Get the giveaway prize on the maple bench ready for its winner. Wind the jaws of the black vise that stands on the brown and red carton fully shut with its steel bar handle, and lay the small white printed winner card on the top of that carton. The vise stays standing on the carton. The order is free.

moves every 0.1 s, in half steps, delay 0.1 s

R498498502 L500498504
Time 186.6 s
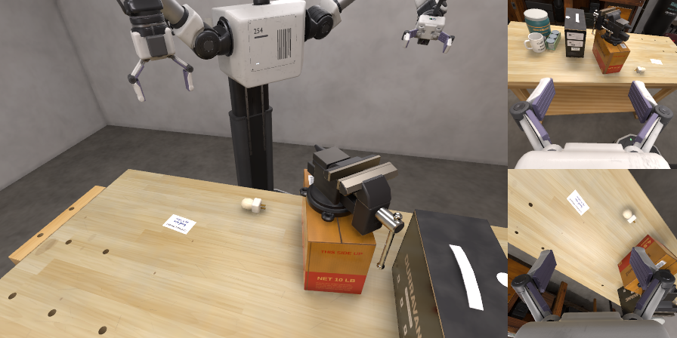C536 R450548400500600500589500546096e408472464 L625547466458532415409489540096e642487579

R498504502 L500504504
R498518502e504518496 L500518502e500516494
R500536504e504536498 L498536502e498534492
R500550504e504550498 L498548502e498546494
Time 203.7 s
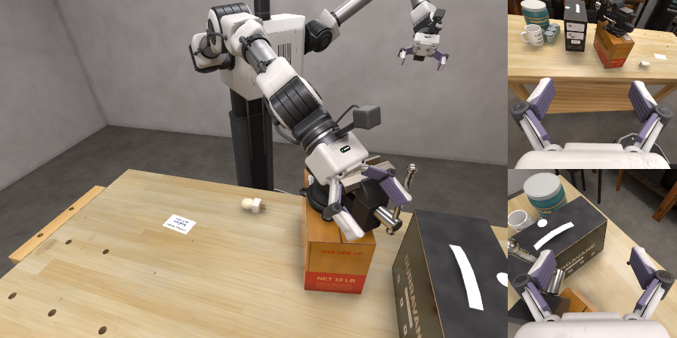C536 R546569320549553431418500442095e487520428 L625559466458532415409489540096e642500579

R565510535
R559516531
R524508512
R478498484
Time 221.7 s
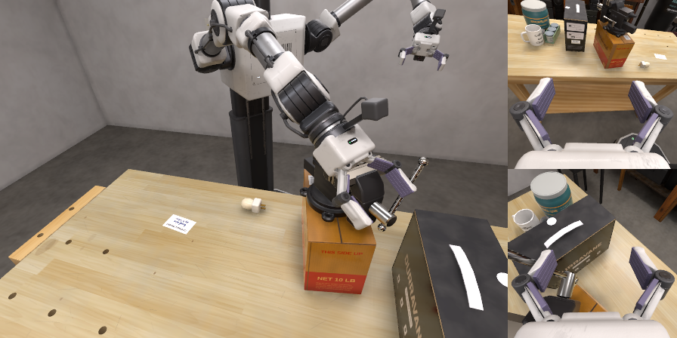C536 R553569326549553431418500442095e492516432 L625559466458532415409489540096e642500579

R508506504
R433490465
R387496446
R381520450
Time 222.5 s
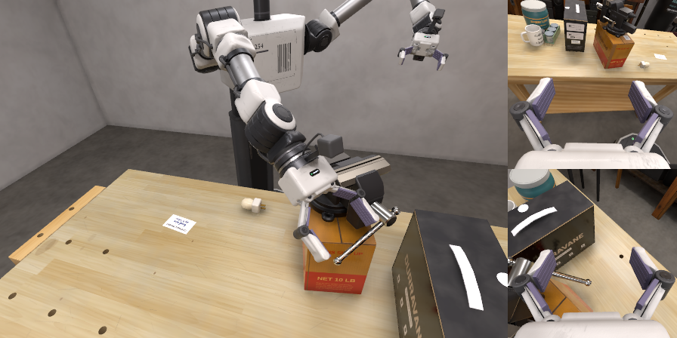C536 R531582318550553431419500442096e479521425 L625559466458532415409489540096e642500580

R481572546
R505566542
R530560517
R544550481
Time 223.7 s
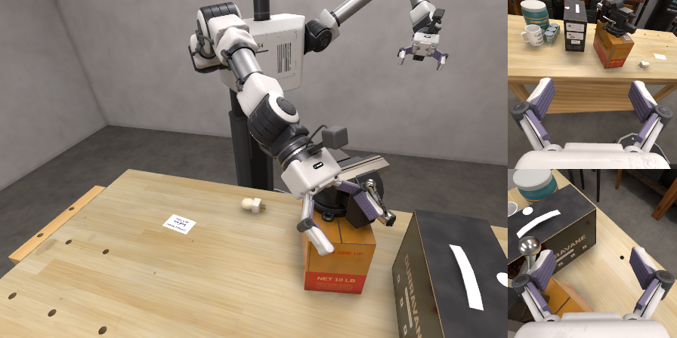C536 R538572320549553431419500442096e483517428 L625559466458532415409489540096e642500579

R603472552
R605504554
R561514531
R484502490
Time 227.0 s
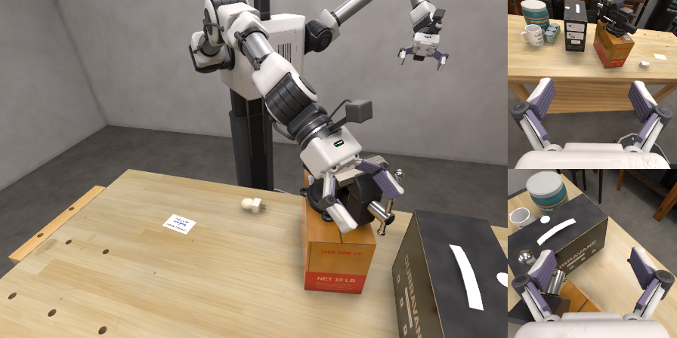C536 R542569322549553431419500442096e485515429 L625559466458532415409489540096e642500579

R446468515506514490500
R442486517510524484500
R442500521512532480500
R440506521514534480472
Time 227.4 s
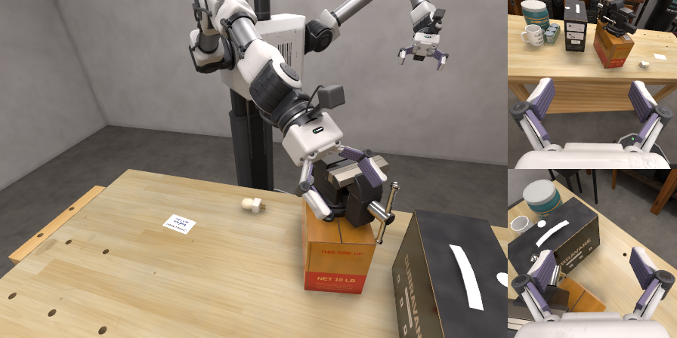C536 R533564324546552428413508451096e480507431 L625559466458532415409489540096e642500580

R443510527516534482500
R441512531516534484500
R439516537516534486500
R437518539514534486500
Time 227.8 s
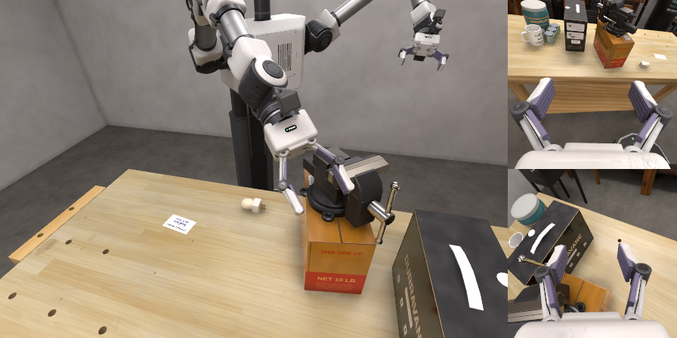C536 R521565329534555424406525477068e475498435 L625559466458532415409489540096e642500579

R435524541514536486500
R435528541514536488500
R435534539514538488500
R435534535514538490500
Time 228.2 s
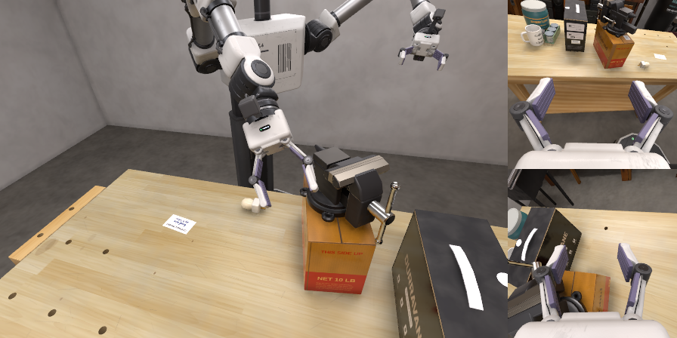C536 R511569335522559422406534499068e471494437 L625559466458532415409489540096e642500579

R435536533514538492500
R435538531514538492500
R437542529514538494500
R437544527514540494500
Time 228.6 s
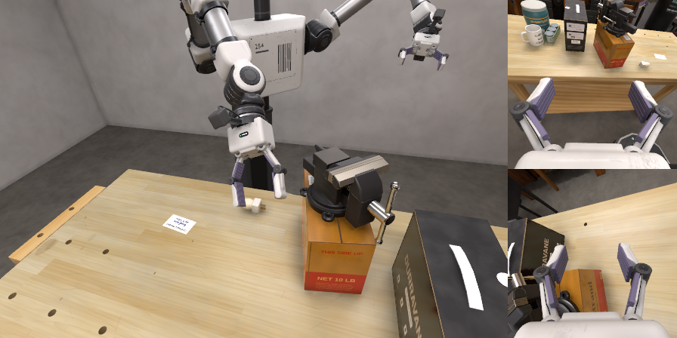C536 R497577341505566425413540529068e467492438 L625559466458532415409489540096e642500579

R436548523512540496500
R436550521512540496500
R436550519510540498500
R436550517510542498500
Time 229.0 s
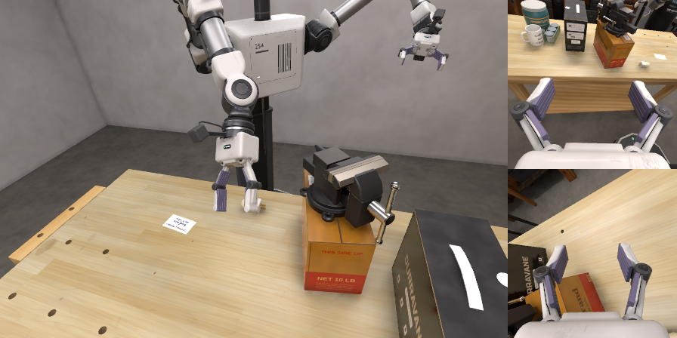C536 R485586345489571431425539553068e465495436 L625559466458532415409489540096e642500579

R438552517510542500500
R440554519510542500500
R442554523510540502500
R443552527510540502500
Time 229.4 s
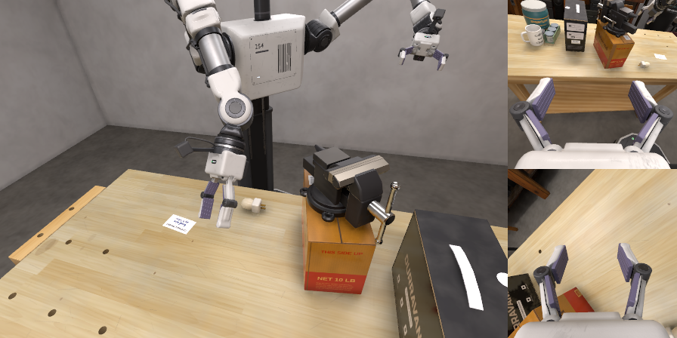C536 R475595348473575440441536572068e465499433 L625559466458532415409489540096e642500579

R443552531512540502500
R443550535512542504500
R445550539512542504500
R447548541510540506500
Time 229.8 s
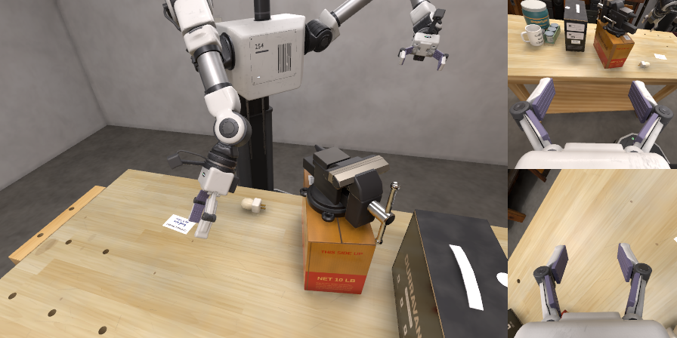C536 R464605354458579456462529588068e465505429 L625559466458532415409489540096e642500579

R451548547512538506500
R453544549512538506500
R455540553512540506500
R457540555514540506500
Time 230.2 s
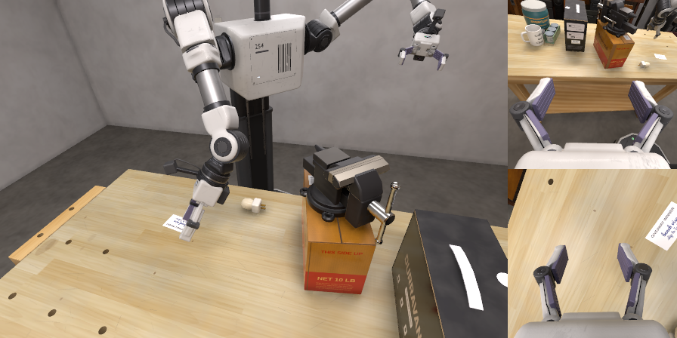C536 R454616364445580477489520597068e464513425 L625559466458532415409489540096e642500579

R459540559514538508500
R463538559514538508500
R465534563516538510500
R469530563516538510500
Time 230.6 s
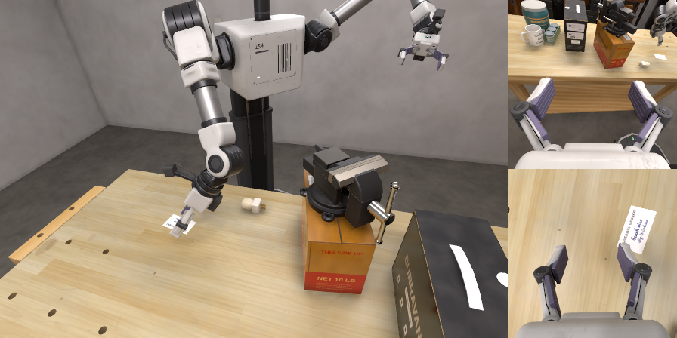C536 R447623375438578500514511598068e463519422 L625559466458532415409489540096e642500579

R471528565516536510500
R475526562516536510500
R479522558514532508500
R485516546512524506500
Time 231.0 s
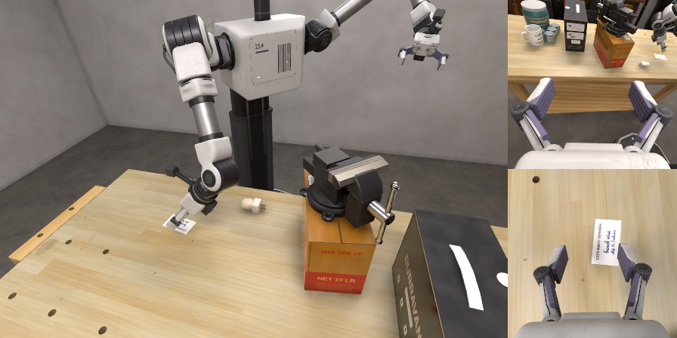C536 R442628386436573521535503594068e462524420 L625559466458532415409489540096e642500579

R493506528508514504500
R496502514
hold
hold
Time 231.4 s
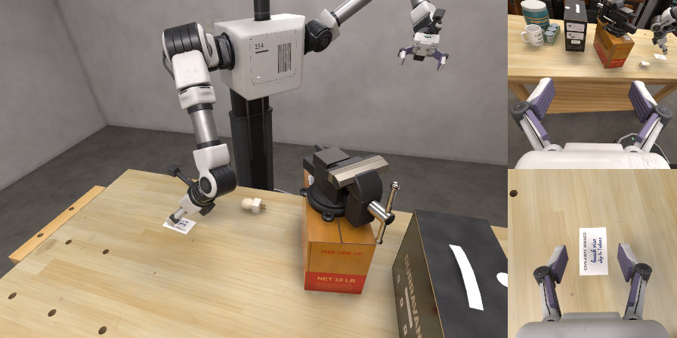C536 R441630390436571530542500591068e461528419 L625559466458532415409489540096e642500579

hold
hold
hold
R500498500
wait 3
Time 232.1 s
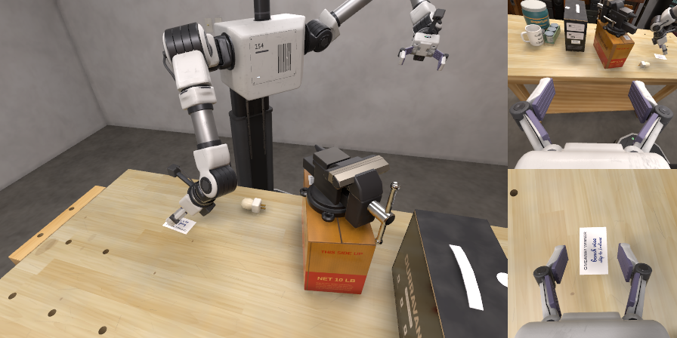C536 R441630390436571530542500591068e462528419 L625559466458532415409489540096e642500579

R488516506
R480534510498502500500
R476546512
R480544510
R488534506
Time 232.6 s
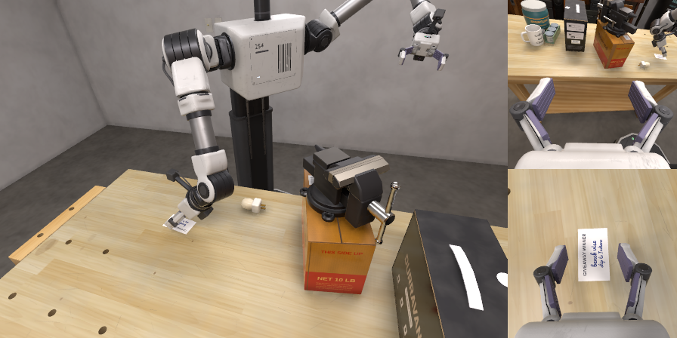C536 R438636392436571530543500590068e460533418 L625559466458532415409489540096e642500579

R496522504
R500510502
hold
hold
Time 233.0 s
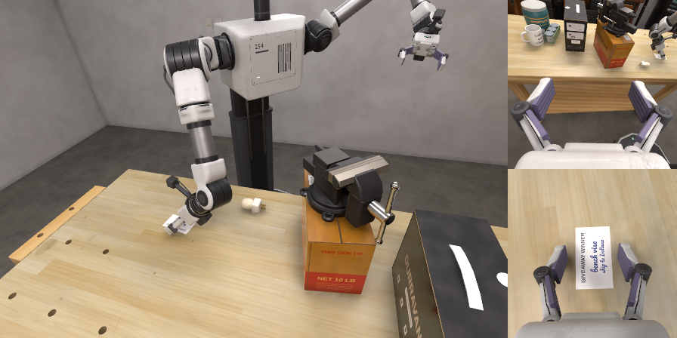C536 R437640392436571530543500590068e461536417 L625559466458532415409489540096e642500579

R498500502500500500461
hold
hold
hold
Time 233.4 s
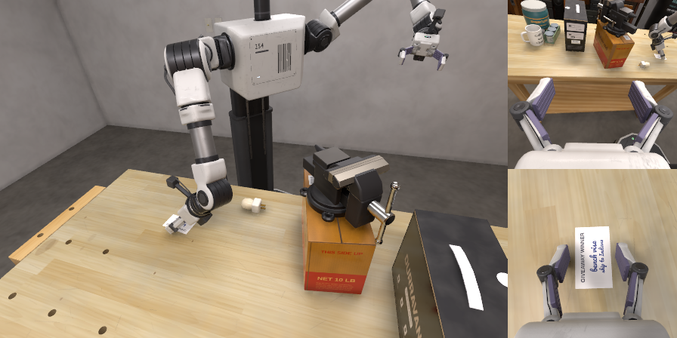C536 R438640392436571531543500590043e461535418 L626559466458532415409489540096e642500579

hold
hold
R494506500
R494498500
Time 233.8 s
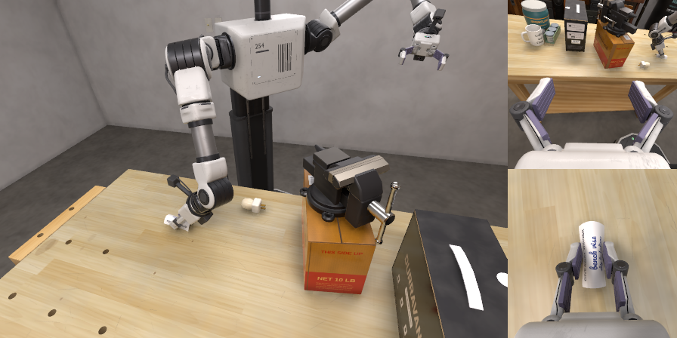C536 R438639392436570531543500590029e461536418 L626559466458532415409489540096e642500579

R492488500
R494470500
R498454502
R500448504
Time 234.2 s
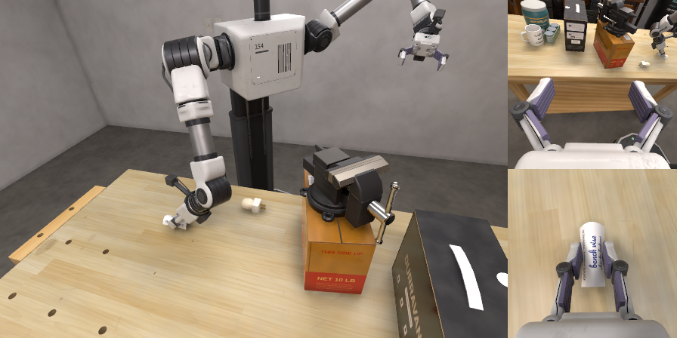C536 R437638392436571531543500590029e460533418 L625559465458532415409489540096e642500579

R498456504 L500498506
R498474502
hold
hold
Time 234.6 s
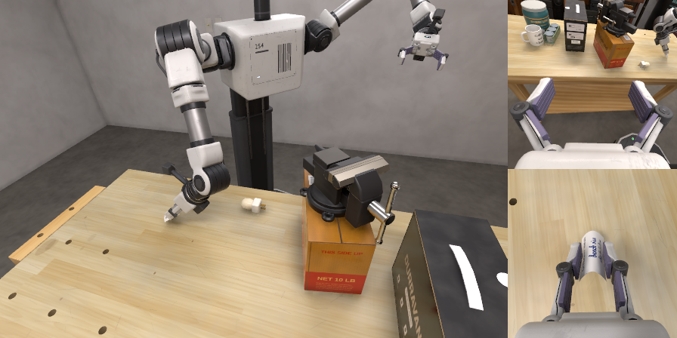C536 R437629392436571530543500590029e458526419 L625559466458532415409489540096e642500579

hold
hold
R520476508498498500500
R542456513498494500500
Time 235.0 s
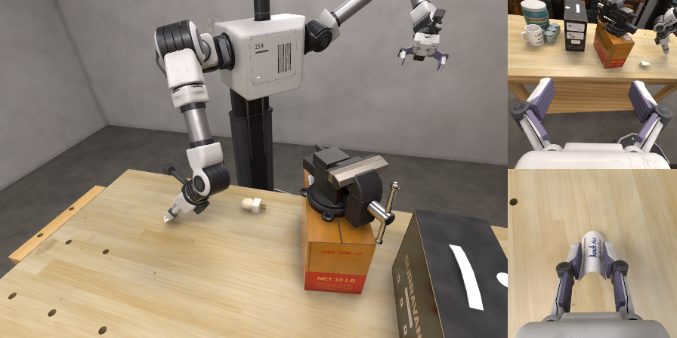C536 R437629392436571530543500590029e458525420 L625559466458532415409489540096e642500579

R562446515498492498500
R568450517498492498500
R576448517498492496500
R580446518498492496500
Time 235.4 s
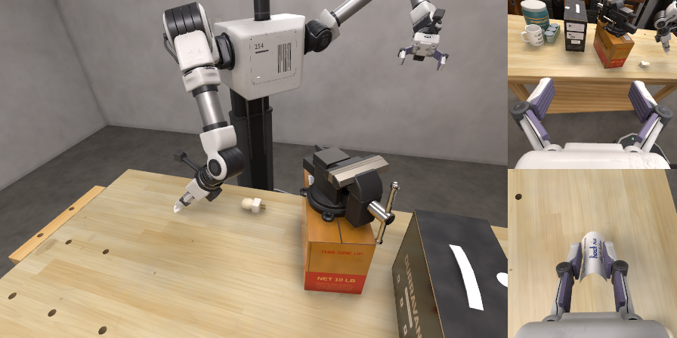C536 R448621394435572526539502592029e465518423 L625559466458532415409489540096e642500579

R582444518498492496500 L498498504
R584442520498492498500
R586440520498492498500
R588440518500492498500
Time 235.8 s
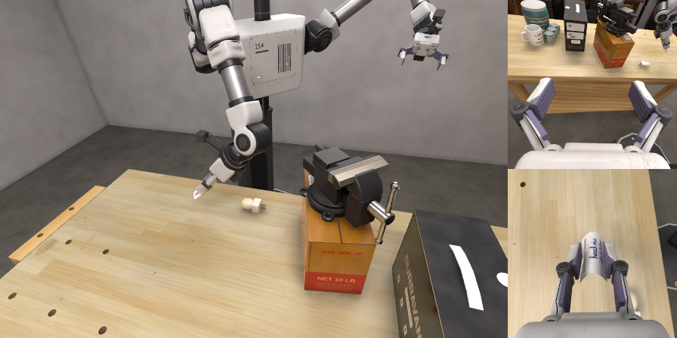C536 R464610398435573520533503594029e477508430 L625559466458532415409489540096e642500579

R588442516500492496500
R588444514500490496500
R590444512500492498500
R590446512500492498500
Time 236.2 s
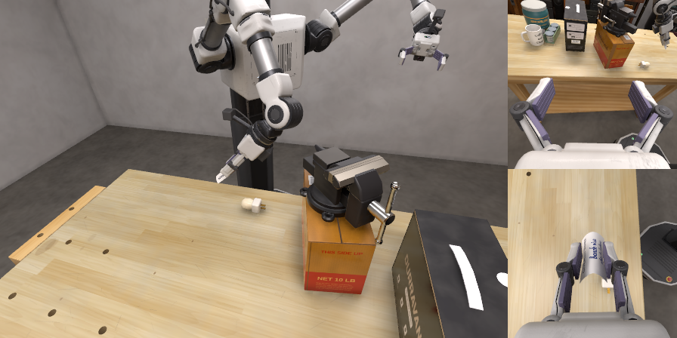C536 R484597401435574515526504597029e495500443 L625559466458532415409489540096e642500579

R592448510500492500500
R594450508500492500500
R598456506502494502500
R600460504502494502500
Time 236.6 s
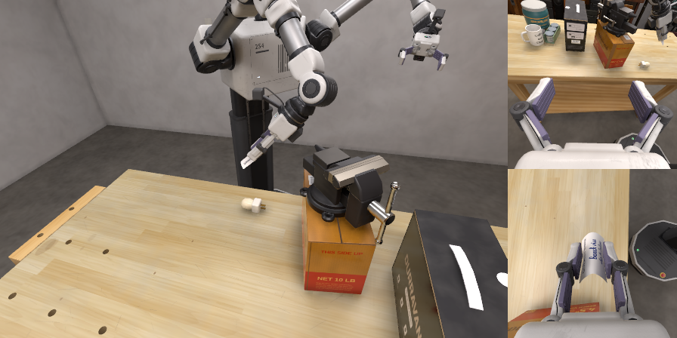C536 R503587403433574510520504598029e507500452 L625559466458532415409489540096e642500579

R598470500502494502500
R598474496502494502500
R598484492502494500500
R596494490500494500500
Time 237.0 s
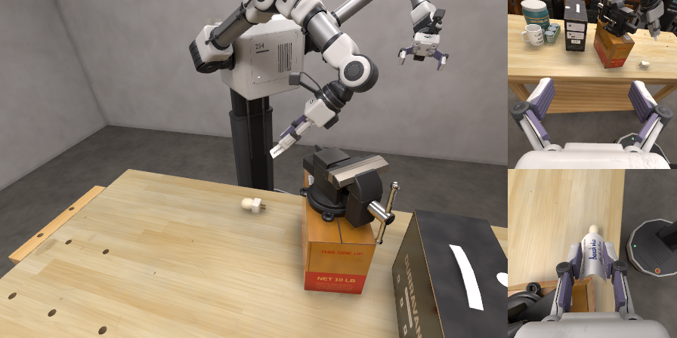C536 R520581403431572509516504599029e515506455 L625559466458532415409489540096e642500579

R590506484496494496500
R580516476492492492500
R557526463488490490500
R535532455486488492500
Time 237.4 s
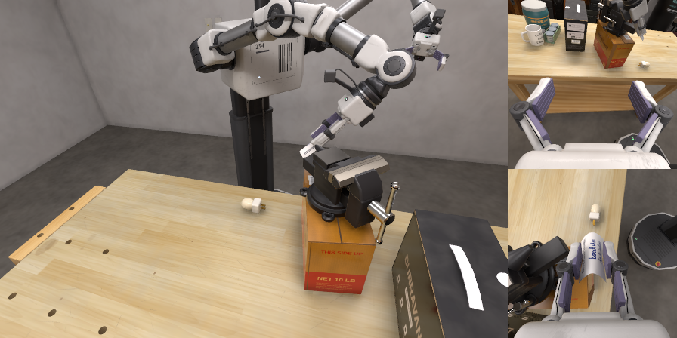C536 R539582399433574504512506599029e522521452 L626559466458532415409489540096e642500579

R511542462488492496500
R496548474
R490546486
R490534492
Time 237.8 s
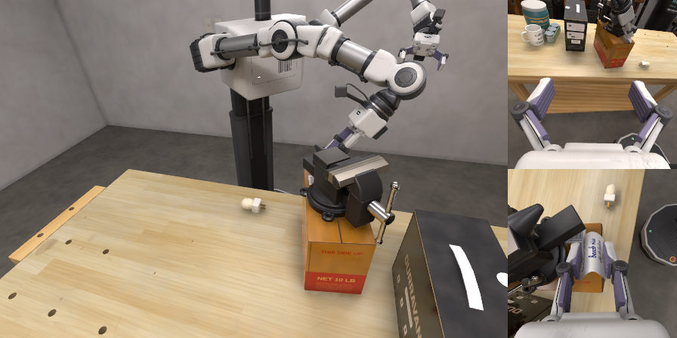C536 R544591391435576495507512599029e523535448 L625559466458532415409489540096e642500579

R492522498
R492514500500500498521
R492508502
hold
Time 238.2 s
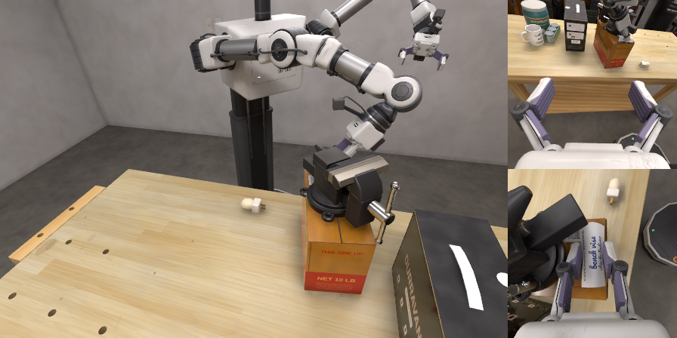C536 R543595390435576495507513599029e523537447 L625559466458532415409489540096e642500579

hold
hold
hold
hold
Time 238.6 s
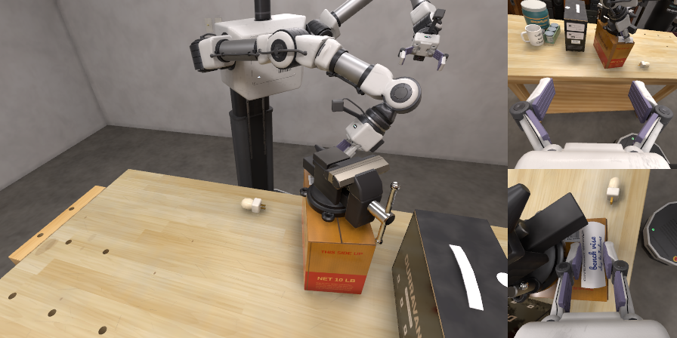C536 R543595390435576496507512599044e522537447 L625559466458532415409489540096e642500579

hold
hold
hold
R502478506
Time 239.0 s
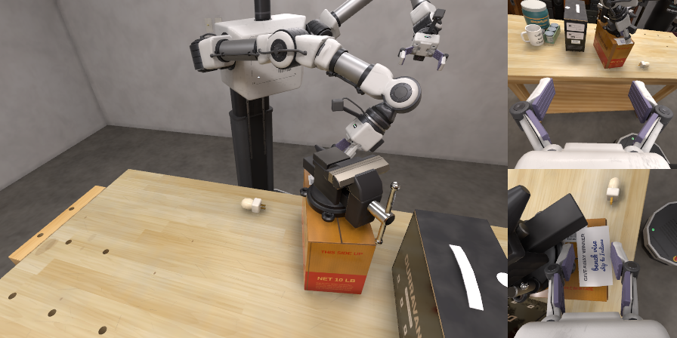C536 R543595390435576495507512599050e522537447 L625559466458532415409489540096e642500579

R508452510
R508418516504498500500
R496400522508500500500
R477390528510500500500
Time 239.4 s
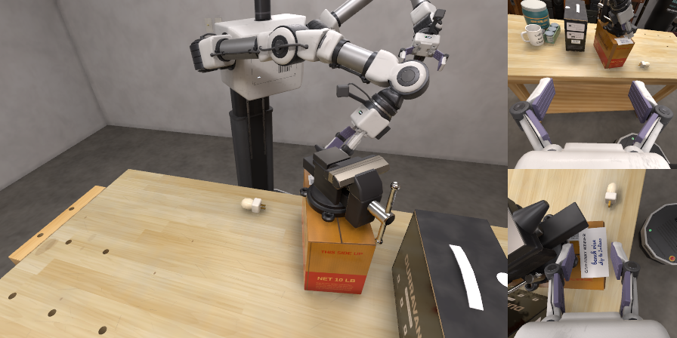C536 R545582392435576497507510599050e523533449 L626559466458532415409489540096e642500579

R455400533512500500500
R425430533510500500500
R399460534508502500530
R383486534506502500500
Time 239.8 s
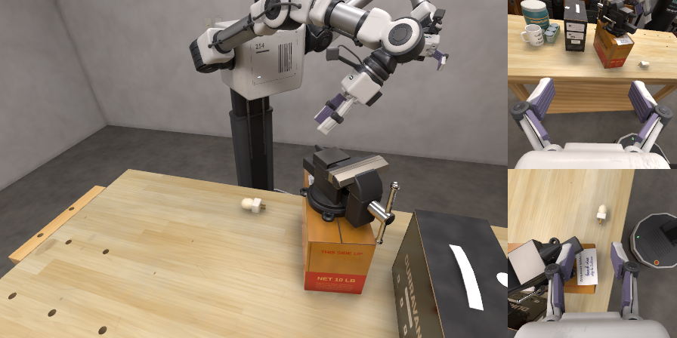C536 R533568398435576501507504600050e517508456 L625559466458532415409489540096e642500579

R381496534
R385500532504500498500
R389500530
R402502526504500500500
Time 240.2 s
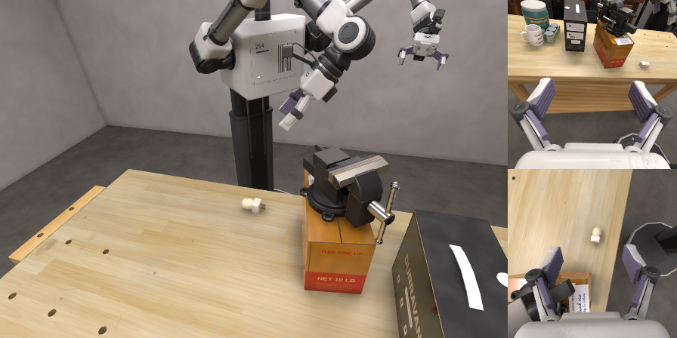C536 R511567404436577503507502600080e507490462 L625559466458532415409489540096e642500579

R424502519
R458502511
hold
R496500502
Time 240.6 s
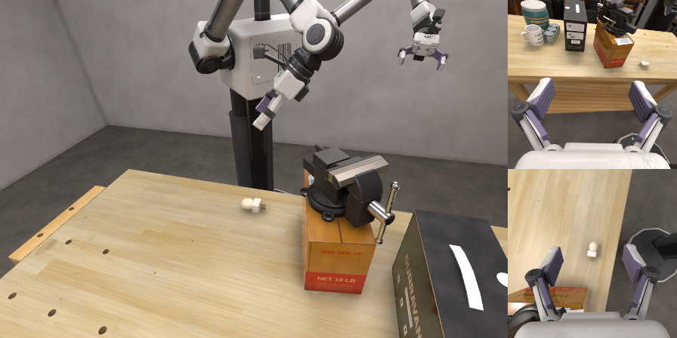C536 R501568406436577504507500600080e502486463 L625559466458532415409489540096e642500579

hold
hold
hold
hold
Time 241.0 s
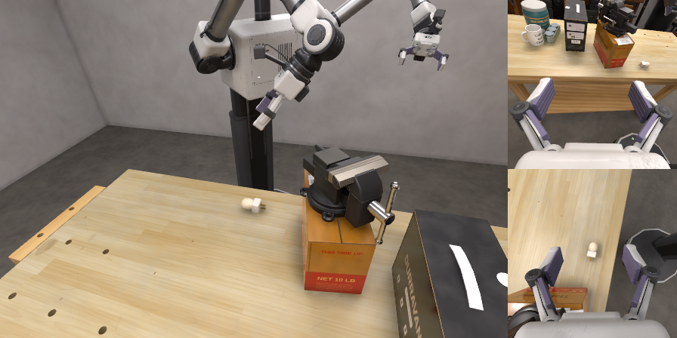C536 R501568406436576504507500600080e502486463 L625559466458532415409489540096e642500579

R494500500
R494500500
hold
hold
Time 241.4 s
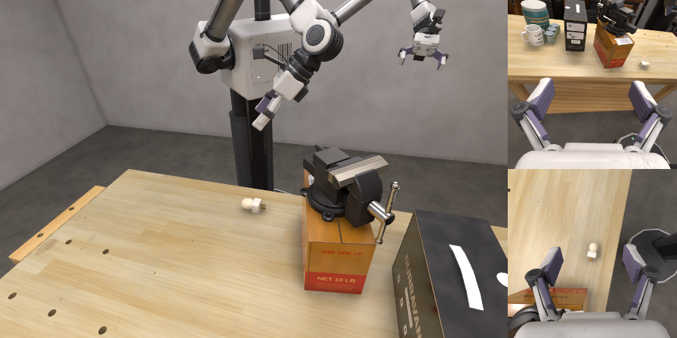C536 R501568406436576504507500600080e502486463 L625559466458532415409489540096e642500579

hold
hold
hold
hold
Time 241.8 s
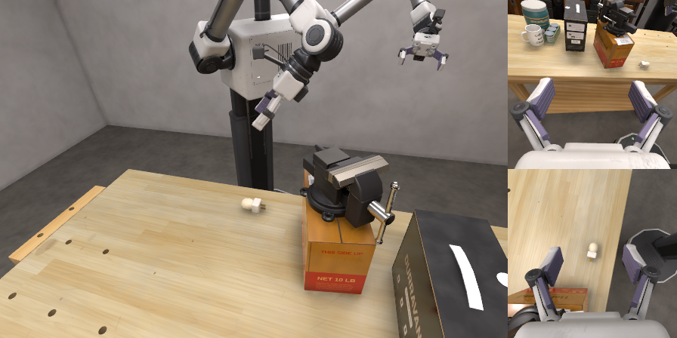C536 R501568406436576504507500600080e502486463 L625559466458532415409489540096e642500579

hold
hold
